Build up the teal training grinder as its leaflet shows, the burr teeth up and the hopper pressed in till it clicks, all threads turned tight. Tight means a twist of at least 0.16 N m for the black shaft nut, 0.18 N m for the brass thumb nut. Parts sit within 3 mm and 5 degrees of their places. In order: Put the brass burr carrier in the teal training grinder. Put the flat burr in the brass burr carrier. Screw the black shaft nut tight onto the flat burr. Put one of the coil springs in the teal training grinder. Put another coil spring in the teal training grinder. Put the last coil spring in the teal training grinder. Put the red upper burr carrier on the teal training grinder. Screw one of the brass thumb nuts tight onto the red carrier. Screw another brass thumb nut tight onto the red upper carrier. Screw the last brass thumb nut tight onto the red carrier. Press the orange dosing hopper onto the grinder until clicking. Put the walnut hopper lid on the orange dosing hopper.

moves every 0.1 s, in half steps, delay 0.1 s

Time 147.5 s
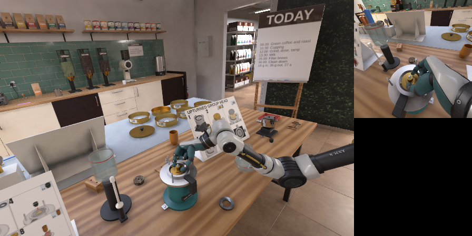C522 R491608385452576456431497572023t515520624i515572625m506545565r490542558l478541553e599619379

Rt498487500i500511500m500499507r500500504
Rt498487500i500511500m500500506r500501503l501498503
Rt496486499i499513499r500500502
Rt495485499i499512499r500500502l501499503
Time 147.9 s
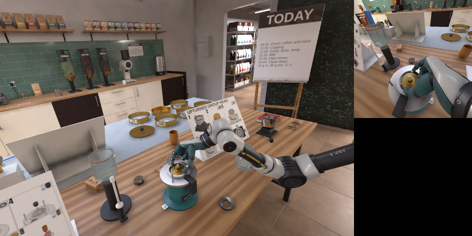C522 R492607385451575456431497572037t518511624i516583626m506543573r490541563l478540556e599619379

Rt494485499i500502500
Ri500496500r500499501
Rt493485498r500499501
Rt492484497i500496500
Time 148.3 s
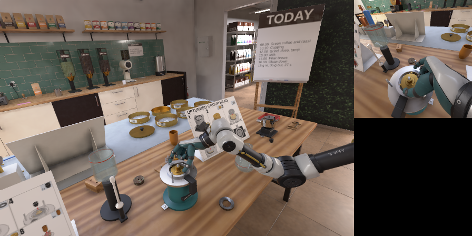C522 R491607385451575456431497572043t518509625i515591625m506544574r490541566l479539559e598618379

R513490500t492483497l500500501
R526472512
R537456509505494498500t493487498
R543450492511484493500t502506501
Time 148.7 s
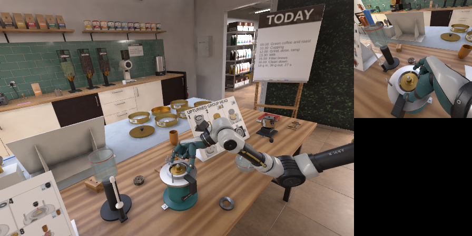C522 R494604387452576456431497572057t511494622i515588625m506544574r490540566l479539560e599618382

R545456470516476487500t504511502
R543462458518474485500t505512502
R544468454520472486500
R548472456522470487500
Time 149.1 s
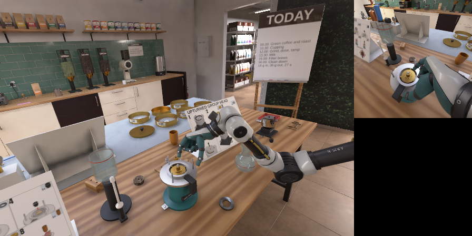C522 R502598382463583458421497562049t514502624i515588625m506544574r490540566l479539560e597616382

R555484465524472487500
R563494472523472489500
R570516483523472489500
R574540495524474487500
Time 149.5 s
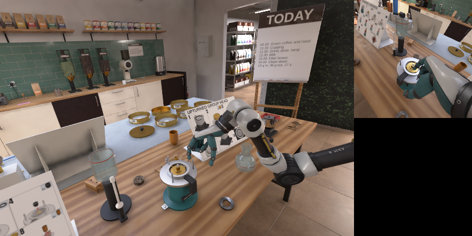C522 R514595375478592466410495544046t515505624i515588625m506544574r490540566l479539560e596615379

R569562498524474487500
R557570495523474489500
R547574487525472490500
R542576485525472490500
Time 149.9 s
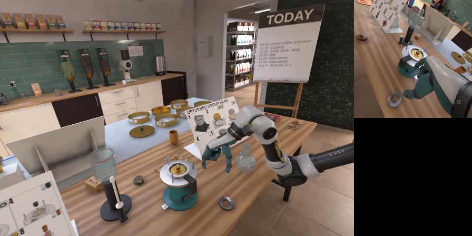C522 R529609375492598481403496523046t515505624i515588625m506544574r490540566l479539560e607626384

R538574484524474492500
R535574485522476493500
R528562489517482495500
R517546494510490497500
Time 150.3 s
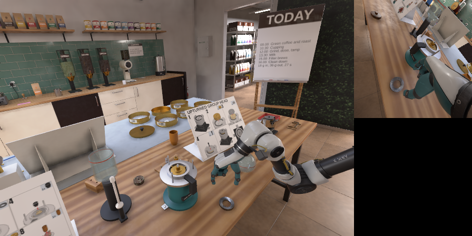C522 R536623373498600496400499507046t515505624i515588625m506544574r490540566l479539560e614633382

R507528498
R503518499
R501506496
R503500497
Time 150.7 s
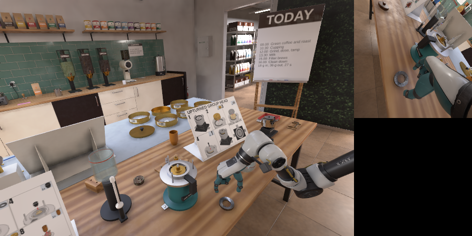C522 R538631373500600500400500503046t515505624i515588625m506544574r490540566l479539560e619637381

hold
hold
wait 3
R501498498
hold
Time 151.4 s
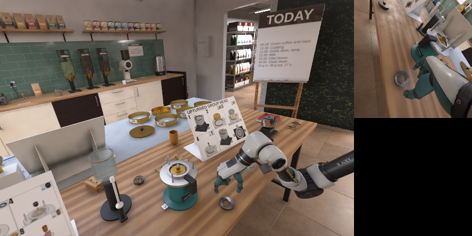C522 R538631372500600500400500503046t515505624i515588625m506544574r490540566l479539560e619637381

hold
R501500498
R497514490502498501500
R495530485
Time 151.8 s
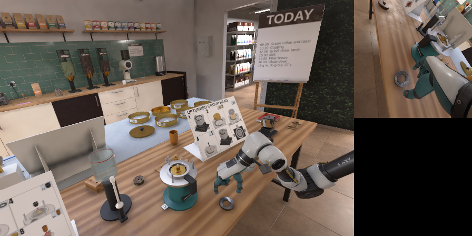C522 R537632372500600500400500503046t515505624i515588625m506544574r490540566l479539560e620637381

R495540485
R497542490
R500536494
R501526496
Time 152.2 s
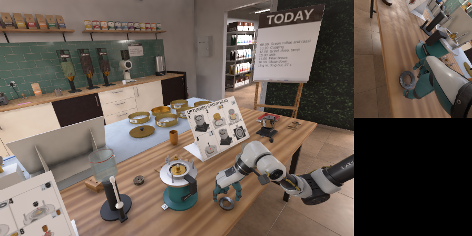C522 R536641370500600500400500502046t515505624i515588625m506544574r490540566l479539560e622640376

R503512499
R503504499
hold
hold
Rt500504500i500494500
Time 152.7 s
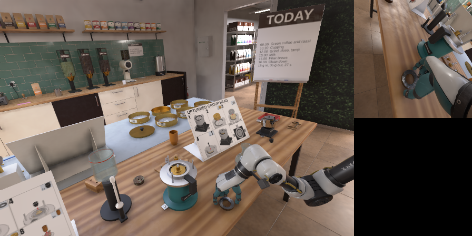C522 R536643370500600500400500502044t515506624i515586625m506544574r490540566l479539560e624642376

hold
hold
Rt500505500i500494500
Ri500494500
hold
Rt500505500i500494500
hold
Ri500495500
Rt500505500i501500500
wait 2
Rt500505500
Rt500505500
hold
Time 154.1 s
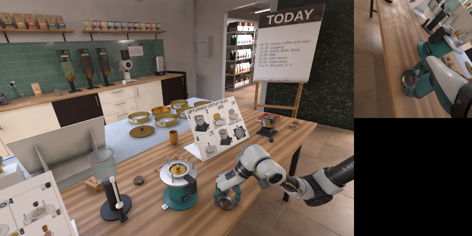C522 R536643370500600500400500502036t515511624i515580625m506544574r490540566l479539559e624642376

Rt500504500i500496500l500500499
Rt501509500i501491500m500500498r500500498l500501498
Rt500513499i501487499m500500497r500500497l501500497
Rt501513499m500500497l501501497
Rt501513499i501488499m500500497r500500497
Rm500500497r500500497l501501497
Rt501513499m500500497
Rm500500497r500500497l500500498
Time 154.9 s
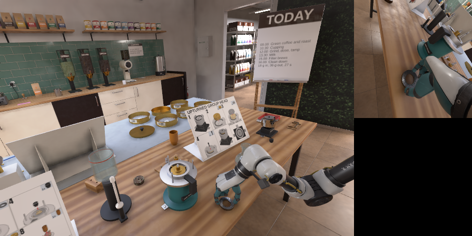C522 R536643370499600500400499502034t515512624i515579625m506544570r490540562l479540556e624642376

Rm500500497r500500497l500500498
R501488496
R499466496m500500497r500501497l500501498
R487438484
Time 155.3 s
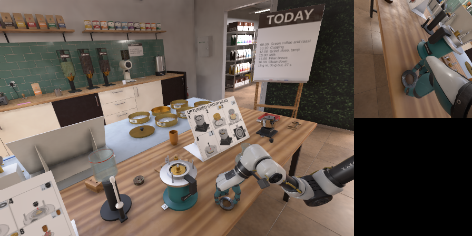C522 R536642370500600500400500502034t515512624i515579625m506544566r490540559l479540553e624641376

R471422468500502500500
R458418453m500501498r499501499l500501499
R452416446500504500500
R448414451500506500500
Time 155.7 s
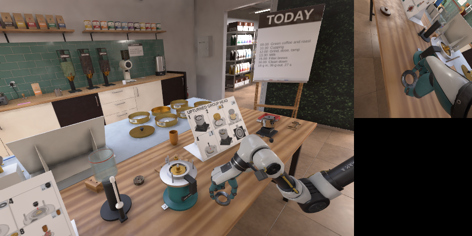C522 R528625362500600500400500503034t515512625i515579626m506545563r490541557l478542551e607633361

R447412457500508500500r500502499
R446412474502510501500
R445408488501514503500
R443414511499520502500
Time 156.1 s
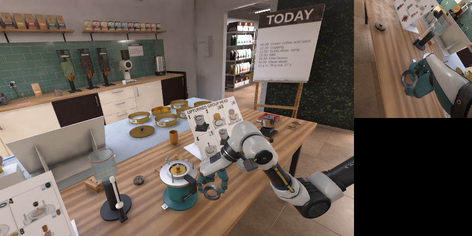C522 R516608356500600500401500511034t515512625i515579626m506545563r490543556l478542551e593617350

R440422536499526502500
R438438558500530500500
R440458572500532500500
R441474581501534503500
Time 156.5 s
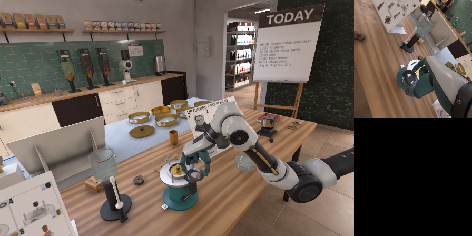C522 R504596364501600500404501527034t515512625i515579626m506545563r490543556l478542551e586604351

R441488585501534503500
R448502577501530503500
R462520558501522503500
R479534535501514503500
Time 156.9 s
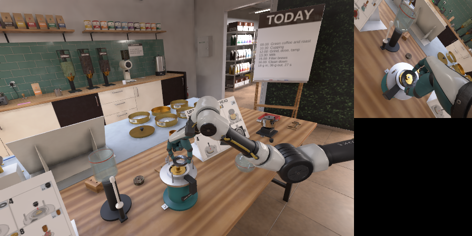C522 R493595380501600499412501548034t515513625i515579626m506545563r490543556l478542551e581590357

R493536514
R502530501
R503516497
R503508497
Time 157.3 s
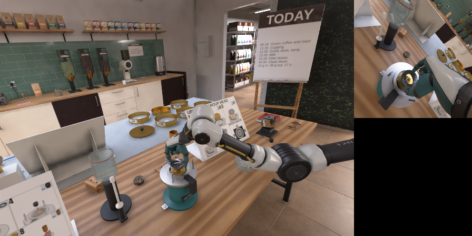C522 R490602384500600500414500552034t515513625i515579626m506545563r490543556l478542551e581591359

R503500499
hold
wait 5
R505496498
hold
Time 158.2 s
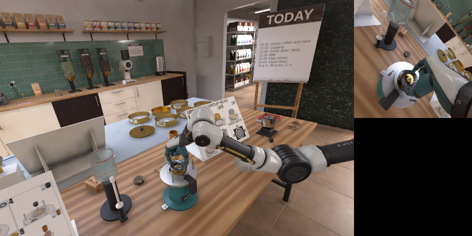C522 R490604384500600500414500551034t515513625i515579626m506545563r490543556l478542551e582592359

hold
hold
R503498499
R504500499
R504504499
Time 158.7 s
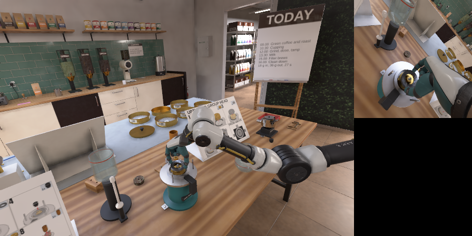C522 R491604384500600500414500551034t515513625i515579626m506545563r490543556l478542551e582592359

R504504499
R503504499t499512498
R503504499
R503506499
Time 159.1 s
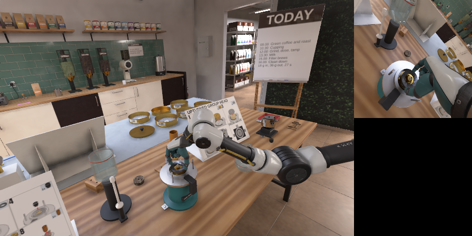C522 R491605384500600500414500551034t515513624i515579626m506545563r490543556l478542551e582594359

R503506499
R503502499
Rt501512499i501487498
hold
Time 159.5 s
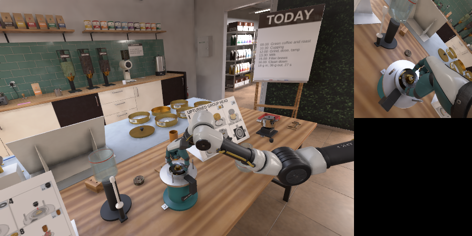C522 R491607384500600500414500551034t514513624i515579626m506545563r490543556l478542551e583595360

R503496499
hold
hold
hold
